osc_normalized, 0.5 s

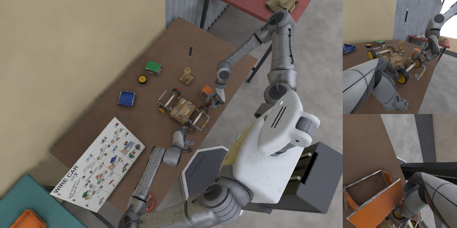R 350 -242 57, 38 58 -72, -89 0 -46, 5, tips 16 34 134, 17 64 136, 7 48 70, -11 46 62. L 327 -13 64, -40 -56 -73, -82 58 0, 39, tips 12 -13 134, 16 -89 135, 7 -47 80, -11 -43 72. Base. Camera 236 330 1204, 21 -31 -93, -81 -58 1

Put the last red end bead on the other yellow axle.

[0.006, 0.043, 0.001, 0.000, 0.001, 0.007, 1.00, 0.000, 0.000, 0.000, 0.000, 0.000, 0.000, 0.000, 0.000, 0.000, 0.000, 0.000, 0.000, 0.000, 0.000, 0.000, 0.000, 0.000, 0.000, 0.22, 0.000, 0.000, 0.000, 0.005, -0.006, 0.002, 0.000, 0.000, 0.000, 0.000, 0.000, 0.000, 0.000, 0.000, 0.000]
